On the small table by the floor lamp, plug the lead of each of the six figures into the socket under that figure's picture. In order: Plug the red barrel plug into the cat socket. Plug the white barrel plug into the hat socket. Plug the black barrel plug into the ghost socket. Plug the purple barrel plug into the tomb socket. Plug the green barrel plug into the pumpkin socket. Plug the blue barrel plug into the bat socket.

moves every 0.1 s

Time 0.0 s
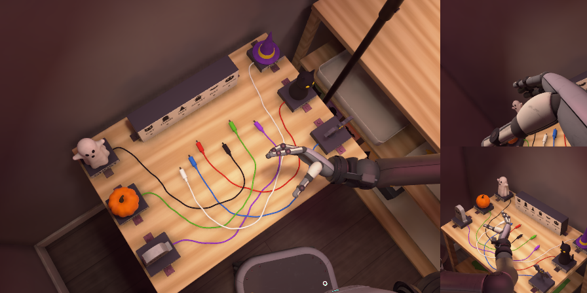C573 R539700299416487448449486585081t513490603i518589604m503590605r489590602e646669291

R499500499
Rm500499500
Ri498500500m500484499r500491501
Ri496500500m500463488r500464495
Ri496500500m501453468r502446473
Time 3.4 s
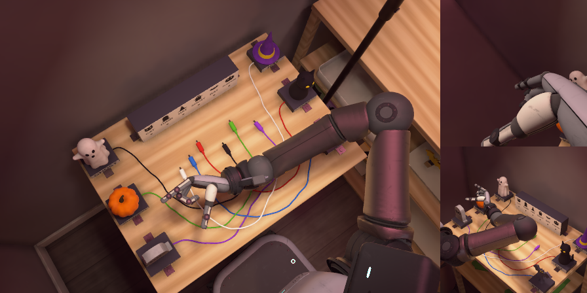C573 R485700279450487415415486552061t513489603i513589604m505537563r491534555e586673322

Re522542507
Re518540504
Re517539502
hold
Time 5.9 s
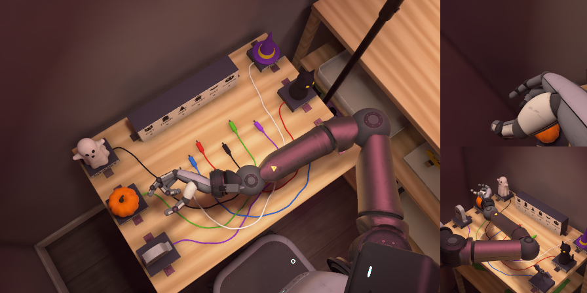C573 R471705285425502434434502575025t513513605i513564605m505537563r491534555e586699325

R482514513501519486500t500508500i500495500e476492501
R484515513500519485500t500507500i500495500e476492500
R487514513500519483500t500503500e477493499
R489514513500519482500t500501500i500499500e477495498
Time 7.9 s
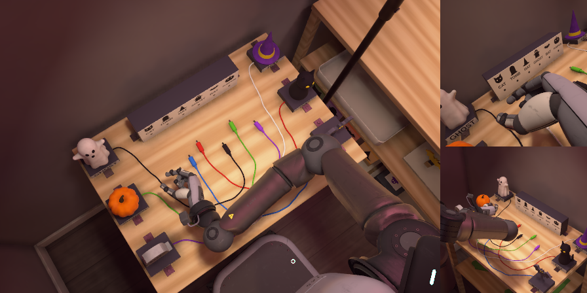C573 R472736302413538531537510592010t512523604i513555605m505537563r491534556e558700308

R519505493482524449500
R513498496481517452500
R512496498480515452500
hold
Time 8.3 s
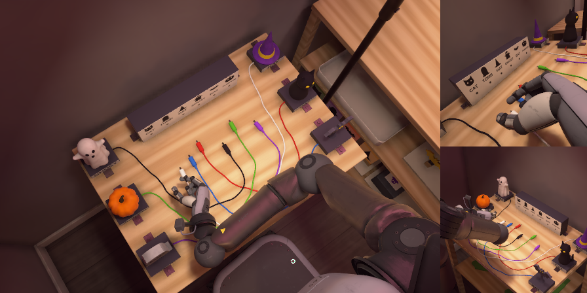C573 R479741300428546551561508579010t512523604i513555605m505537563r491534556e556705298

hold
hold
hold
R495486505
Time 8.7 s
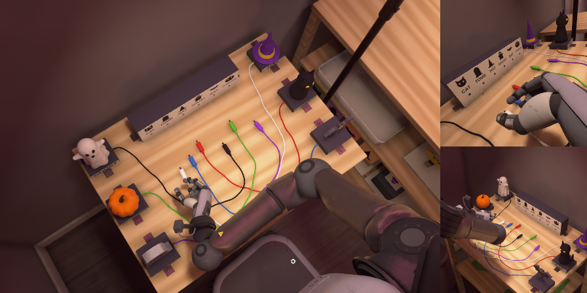C573 R480742300430547553563508577010t512523604i513555605m505537563r491534556e556705297

R497486509478497460500
R501487517475497459500
R506487527472497458500
R512487537468496458500
R515484543464495458500
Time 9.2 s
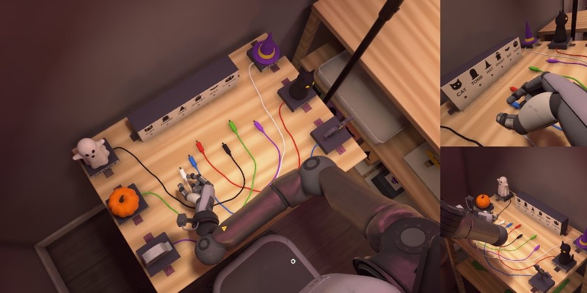C573 R483742304430548553564510576010t512523604i513555605m505537563r491534556e560705300

R522482551460495457500
R525480551455494457500
R533477559451493458500
R536472556447492459500
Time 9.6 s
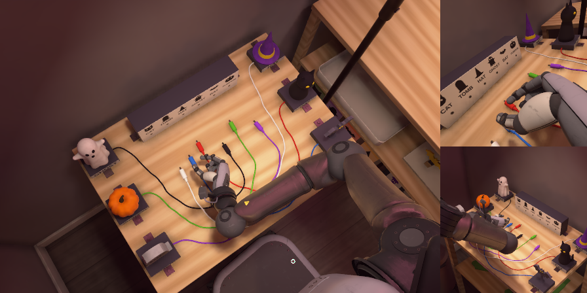C573 R493742318425547546559517579010t512523604i513555605m505537563r491534556e576701308

R533469548444492461500
R534465546442491463500
R529463538441492464500
R530459537440491467500
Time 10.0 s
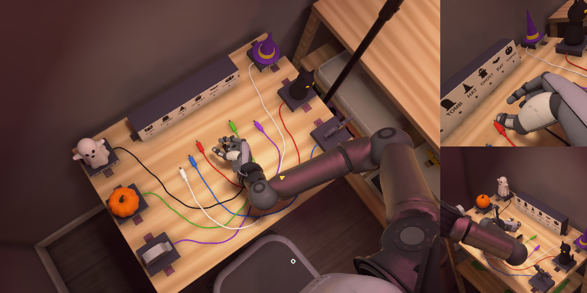C573 R505739328417544534549527583010t512523604i513555605m505537563r491534556e597694312

R530456535440491469500
R529455532441492471500e528474532
R526454528442492473500e524484527
R525452528442492474500e526490524
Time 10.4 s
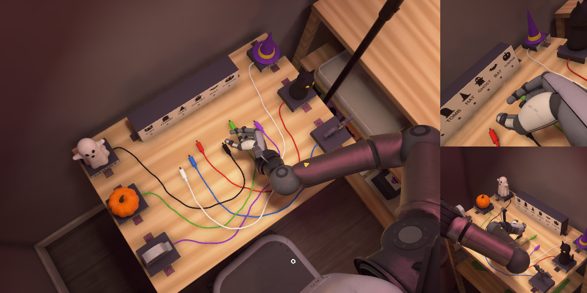C573 R512735332412540525540533585010t512523604i513555605m505537563r491534556e610688310

R526453527443493475500e525495522
R519457522443493474500e515503524
R516459521444494473500e510505525
Re505508527
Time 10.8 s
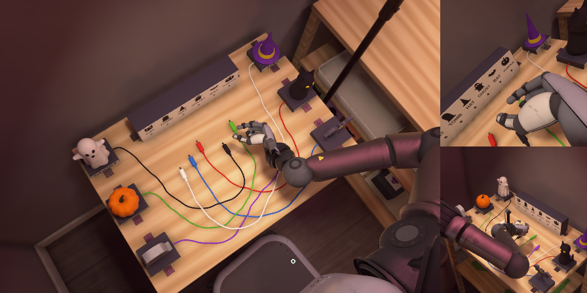C573 R516733334410537522536536586010t512523604i513555605m505537563r491534556e616685309

Re504508528
Re504508528
Re504508528
Re504508528
Re504508528
Re504508528
Re536486485
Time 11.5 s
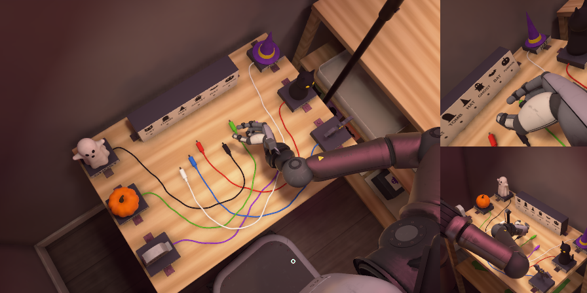C573 R516733334410537522536536586010t512523604i513555605m505537563r491534556e616685309

Re536486485
R499500499500500500500
R490503496
R486499497501500502500
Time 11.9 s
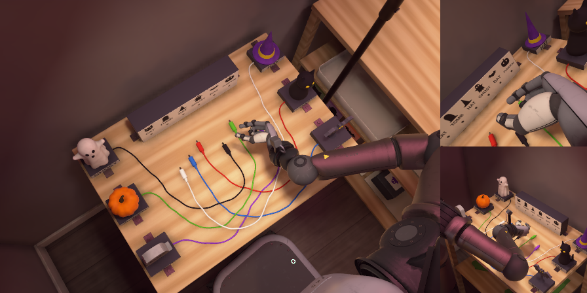C573 R517732334409536521534538586010t512523604i513555605m505537563r491534556e618684308

R485491497500498508500
R480483495499495514500
R472476492498492519500e494501504
R465469488497488524500e492500505
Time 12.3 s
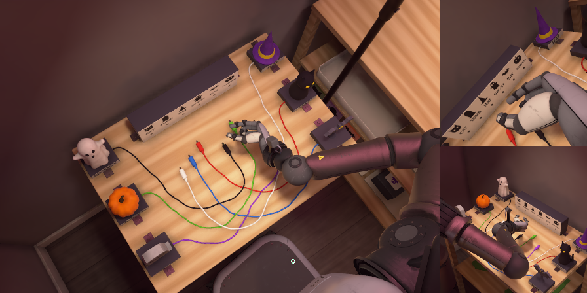C573 R511727333404523516524543587010t512523604i513555605m505537563r491534556e616685309

R460465481495484527500e490500506
R458461474492479529500e489500506
R458460465489474528500e487500507
R460462457487470524500e486500508
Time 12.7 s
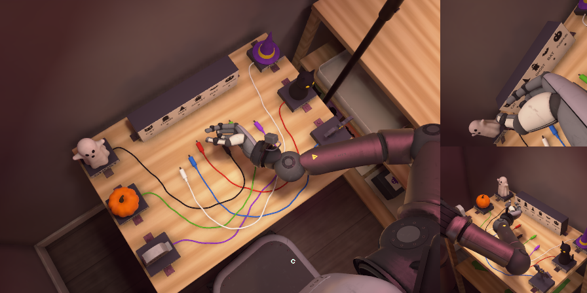C573 R496713324401489493488552584010t512523604i513555605m505537563r491534556e612685311

R464468451485466518500e484499509
R469476446484463510500e483498509
R475487444483462501500e482497509
R482499445484463491500e481496510
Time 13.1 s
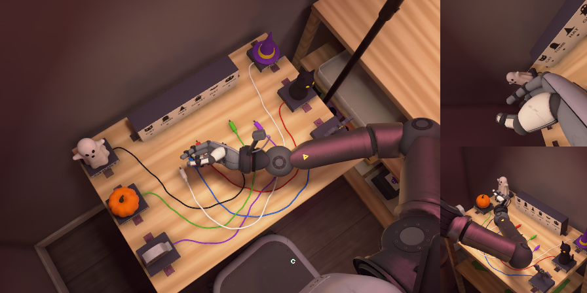C573 R485703305415469457448562559010t512523604i513555605m505537563r491534556e606685314

R488512451487467481500e480495510
R494523462490473472500e480494510
R499533476495481465500e480493509
R503539490499490460500e480492509
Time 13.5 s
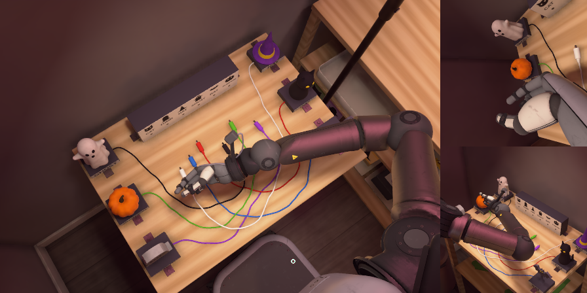C573 R483710290428484433453582531010t512523604i513555605m505537563r491534556e599683317

R506541506504499459500e480490509
R508538520508508460500e481489509
R509533533512515463500e482489508
R510525541515521468500e483489507
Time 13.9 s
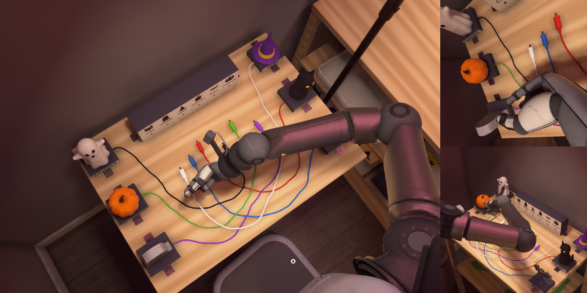C573 R486724295426524437497592538010t512523604i513555605m505537563r491534556e592679320

R510516546516524473500e485490506
R509508546517525479500
R508502543516524484500
R507498536514521489500
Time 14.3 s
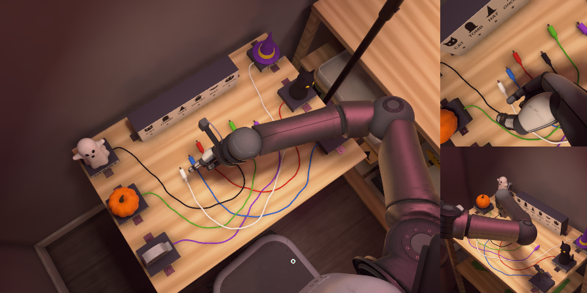C573 R489730312423555466534579551010t512523604i513555605m505537563r491534556e588676322

R506496529511517493500
R504496520508512495500
R502497511505507497500
hold
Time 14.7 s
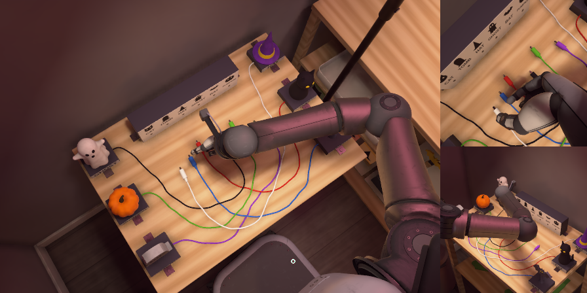C573 R490729321423563486548571552010t512523604i513555605m505537563r491534556e585674323

hold
hold
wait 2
R499498498
R499496497
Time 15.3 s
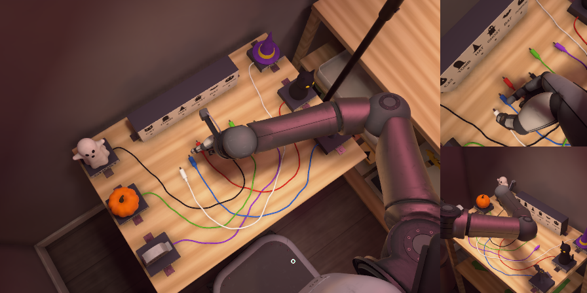C573 R490729321424563487549570552010t512523604i513555605m505537563r491534556e585674323

hold
hold
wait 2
R500501499
R500507499e501508499
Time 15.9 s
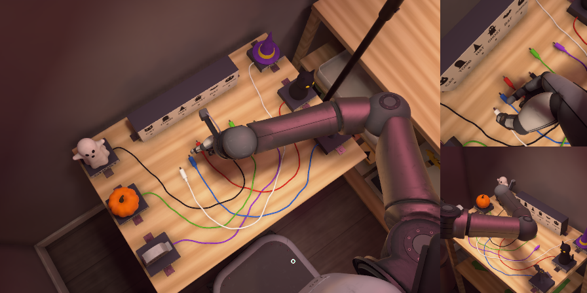C573 R490728321424563487549570552010t512523604i513555605m505537563r491534556e585674323

R500516499e501516499
R499524499e500523499
R499527499e500525500
R499527499e500526500
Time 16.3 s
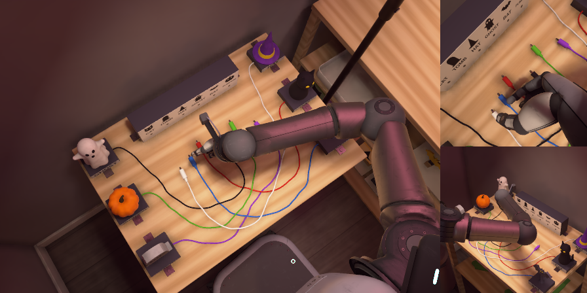C573 R490736321424563486549570552010t512523604i513555605m505537563r491534556e585681322

R500526499e500526500
R500524499e500525500
R500524499e500525500
R500523499e500524500
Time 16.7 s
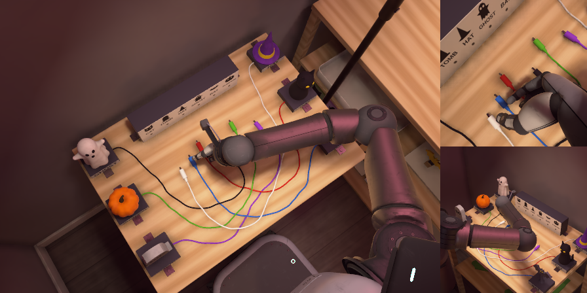C573 R490745321424563486549570552010t512523604i513555605m505537563r491534556e585690322

R500518499e501522501
Re501514501
hold
hold
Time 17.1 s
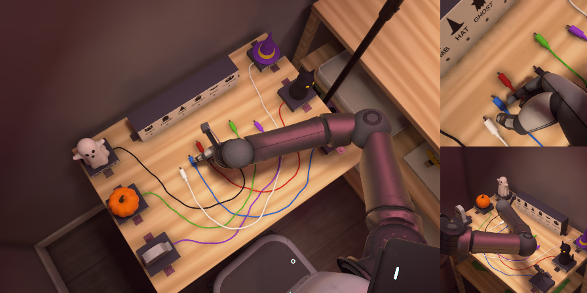C573 R491749321423563487549570552010t512523604i513555605m505537563r491534556e585695323

R499500499
hold
hold
R501500499505503497500
R502499499509506494500
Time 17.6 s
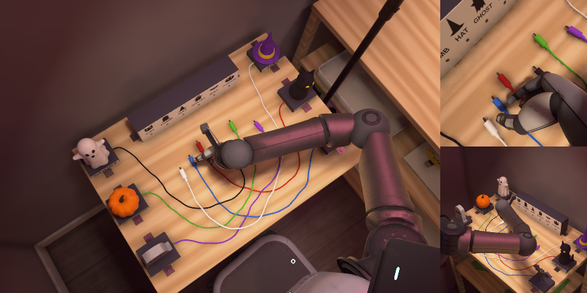C573 R491750321424565490551568553010t512523604i513555605m505537563r491534556e585695323

R503499499514509490500
R504500499516510489500
R504501499517510488500
R504502499518510487500
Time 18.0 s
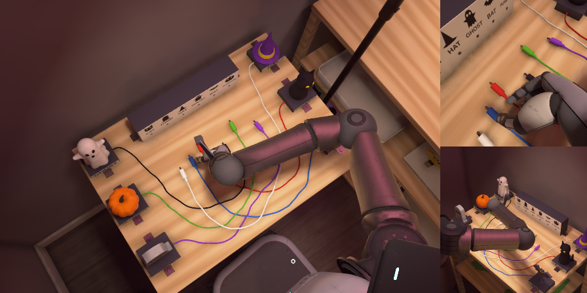C573 R493750322434574511565550557010t512523604i513555605m505537563r491534556e577695323

R503502499518511487500
R502503498518511487500
R502504498518511487500e466509490
R502505498517511487500e465505489
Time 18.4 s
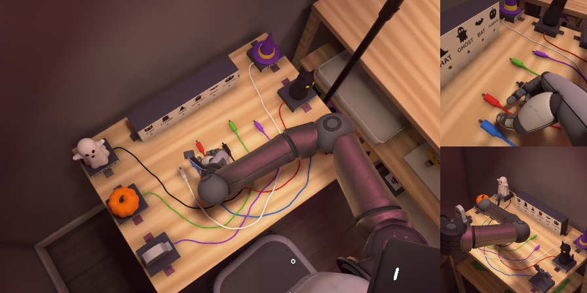C573 R494752323449578535578526556010t512523604i513555605m505537563r491534556e566696321

R502506498517511487500e463498489
R501505498517510488500e459490488
R501504498515509490500e463489488
R500503499512507492500e470490489
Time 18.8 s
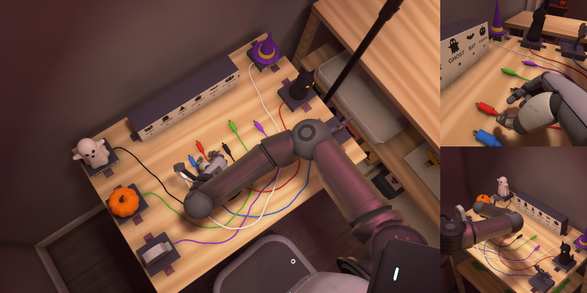C573 R495753323463576553586507551010t512523604i513555605m505537563r491534556e553695316

hold
hold
hold
hold
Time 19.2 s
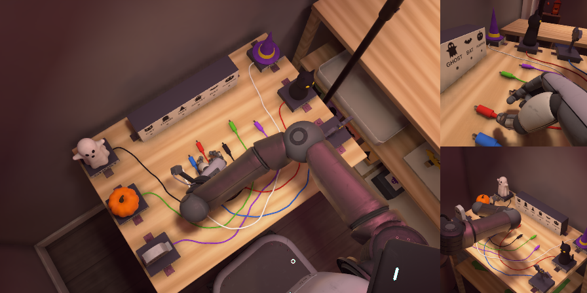C573 R495754323468574559588500548010t512523604i513555605m505537563r491534556e548693315

hold
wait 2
R501500500
hold
hold
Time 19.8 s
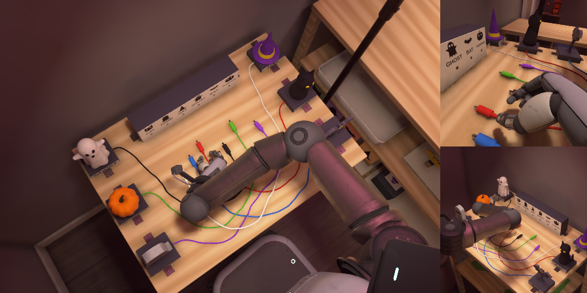C573 R495754323468574559588500548010t512523604i513555605m505537563r491534556e549693315

hold
R497509507e494495498
R494519515501500499500e488493495
R492523518e486494493
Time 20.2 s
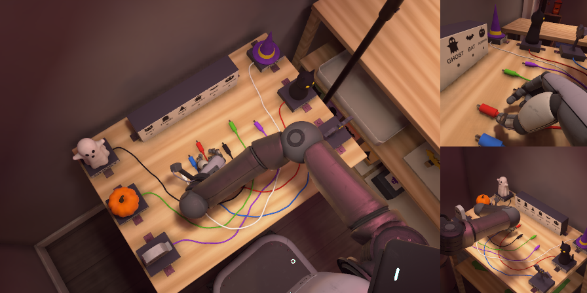C573 R495757326468574559588500548010t512523604i513555605m505537563r491534556e547692314

R492520516e488499493
R495513509
hold
hold
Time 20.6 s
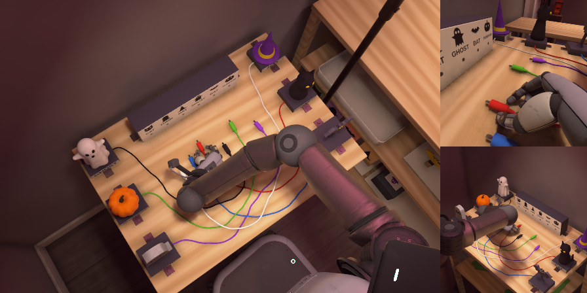C573 R493762330468574560588499548010t514524604i513555605m505537563r491534556e544692312

hold
hold
Rt499503500i500497500
Rt499505500i500495500
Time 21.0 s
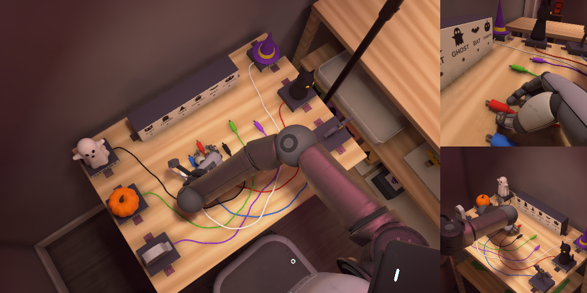C573 R493762330468574560588499548009t514524604i513554606m505537563r491534556e544692312

hold
Rt499505500i501494500
Rt499505500i501494500
Rt499503499i500496499
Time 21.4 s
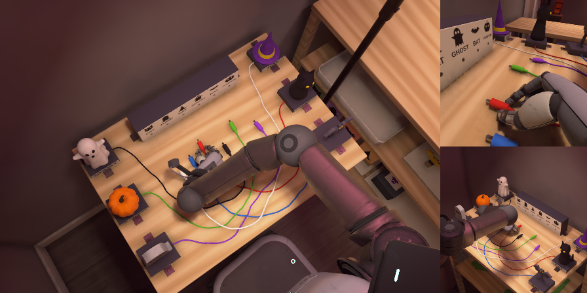C573 R493762330468574560588499548004t514528605i514551607m505537563r491534556e544692312

Rt499509497i501490496m500500498r500500498
Rt500515494i502484493m500500497
Rt501517494i503483493r500500497
Rt501518493m500500497
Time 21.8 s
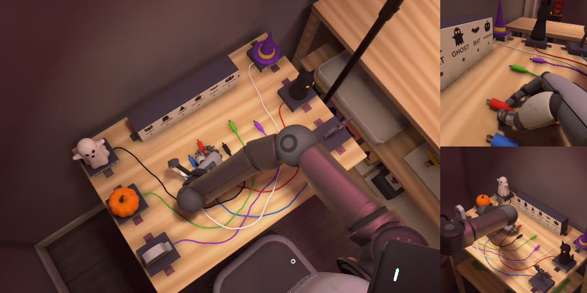C573 R493762330468574560588499548002t514528604i514549605m505537560r491534553e544692312

Rt500517494m500500497r500500498
Rr500500498
Rm500500497r500500498
hold
R500499500m500500497r500500498
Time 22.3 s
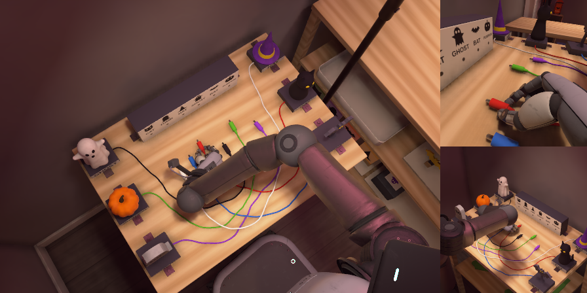C573 R492762330468574560588499548002t514528604i514549605m505537556r491534551e544692312

R498491499
R494480499499499500500
R483470496499498500500t501512496i501489496m500501498r500501498
R471467492499496500500t502508498i500493498
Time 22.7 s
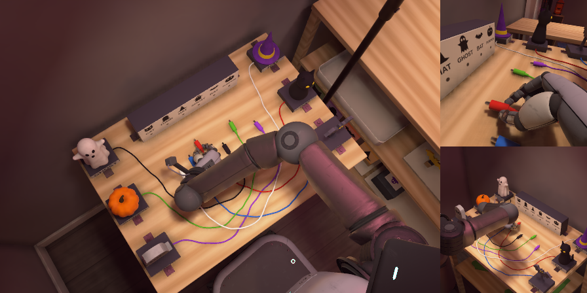C573 R490757330468574558587500548002t512529604i514549605m505537554r491534549e543689313

R459475489500496500500t503508498
R451487489500495500500r500501499
R448501494500495500500
R450510499500495500500
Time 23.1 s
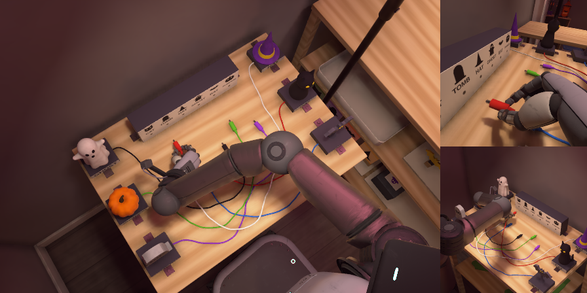C573 R475751327465575556585500553003t513528604i513550606m505538553r491536547e534688305

R461514506t502510497i502490497
R473512510t502511496i502488496
R486508509t502513496i502487495
Rt502515495i502485494
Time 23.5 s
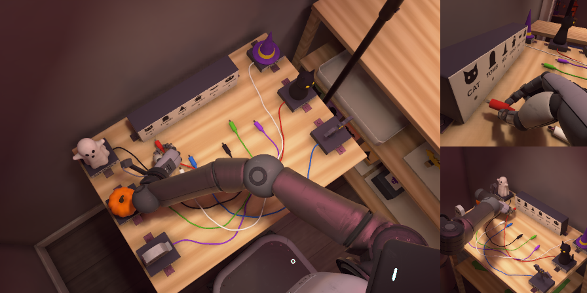C573 R463756329464575555583500555003t514529604i514550606m505538553r491536547e526693295

Rt502509497i501490496
Rt502508498i501493498
hold
hold
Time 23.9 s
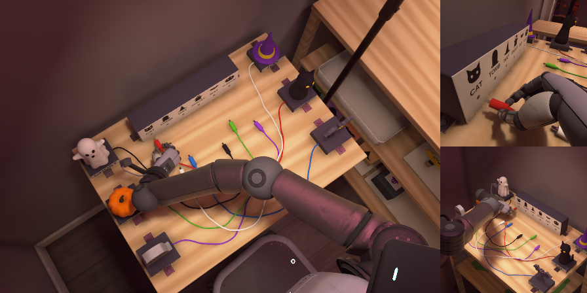C573 R463756330463575555583500556003t514528605i514550606m505538553r491536547e526693295

R497499504
R494499508499500500500
R494499509
R495499507
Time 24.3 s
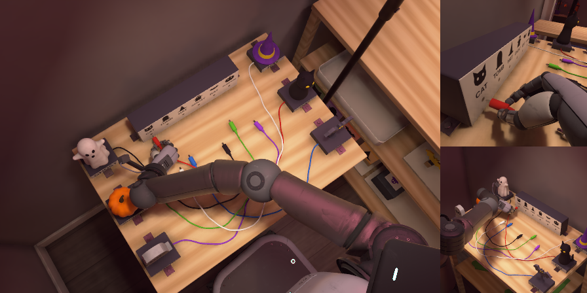C573 R461756332463575555583500555003t514529605i514550606m505538553r491536547e525694293

R496499505
R497500505
hold
Rt502509497i501489496
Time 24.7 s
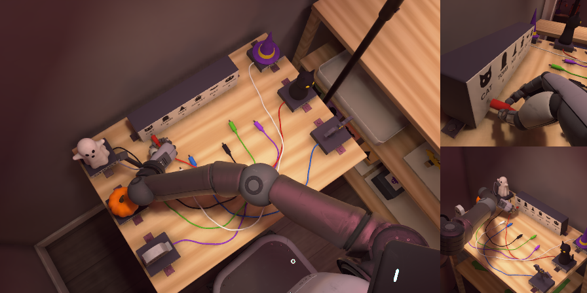C573 R460756333463575555583500555003t513529605i514550606m505538553r491536547e524694292

Rt502511496i501488495
R499499501t503513496i502486495
Rt503515495i502486495
R499499501t503519493i503482493
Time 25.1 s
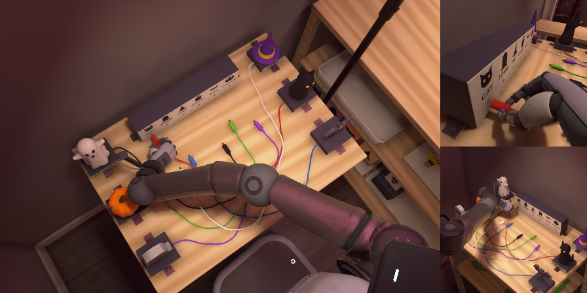C573 R460756333463575555583500555002t513529604i513550605m505538553r491536547e524695292

R498499502t504525489i505475488
R496499503
R495498505501497500500t505525488i505474487
R494498506501494500500
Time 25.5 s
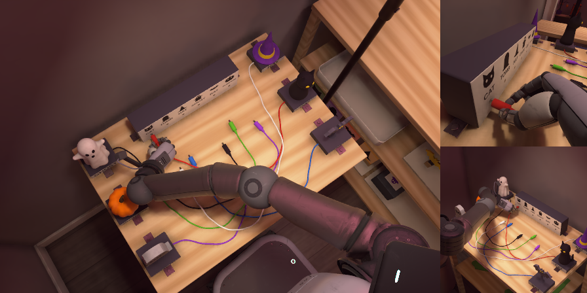C573 R460756334463575554582500557001t514530604i513550605m505538553r491536547e524695291

R494499507501492500500
R494499507500491501500
R494500508500492501500t504524489
R494500508500494501500
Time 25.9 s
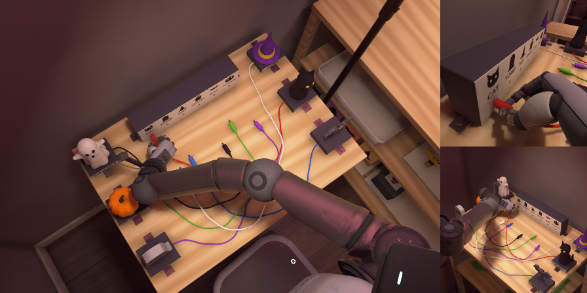C573 R459756334458575550577500564001t514530604i513550605m505538553r491536547e526693294

R494501507501496500500
Rt502525489
Rt501520490i504479489
hold
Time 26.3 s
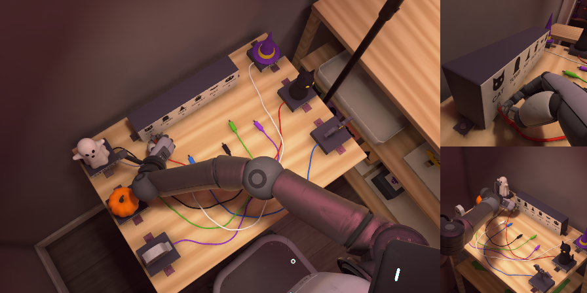C573 R458755336457575550575499566000t515537602i514544604m505538553r491536547e526693295

Rt498496503i499502502m500499510r500498508
R498502500t498498503i500501502
R499500499t498500502i500499501
R501498498t499495500i500502500
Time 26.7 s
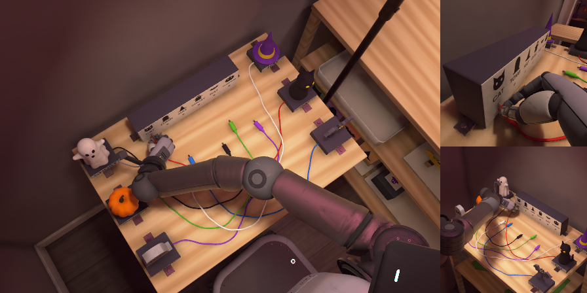C573 R458755336457575550575499566000t513535605i514546606m505537562r491534555e526693295

R503495496i499505500
R505491493t499496500i499504500
R508488490t500494500i499507499
R510485488t500496500i499503499
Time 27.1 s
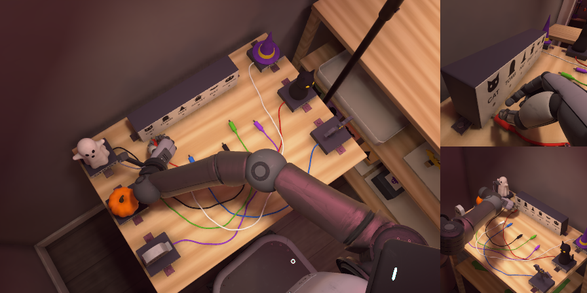C573 R459752333457575550575500566003t512529605i513551605m505537563r491534555e528690298

R511487486t500494500i499505500
R510489487
R507493491
Ri500501500
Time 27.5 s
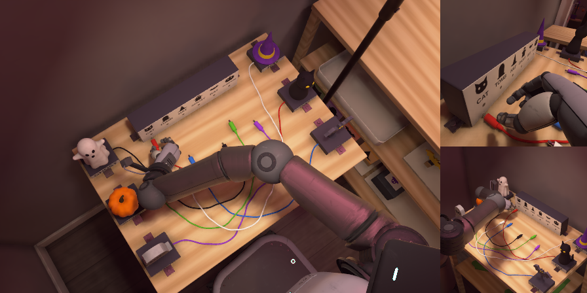C573 R462749330456575550575500566009t512524605i513555605m505537563r491534555e530686302

R501498498
hold
hold
R499511497500506500500
R497522496500511501500
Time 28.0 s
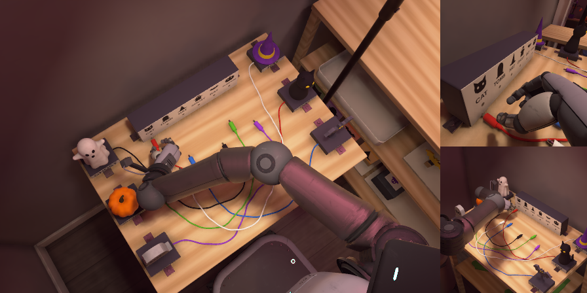C573 R462751329458575551577500563009t512524605i513555605m505537563r491534555e529687301

R494530498500513501500
R492529503501512501500
R493524507
R495518507
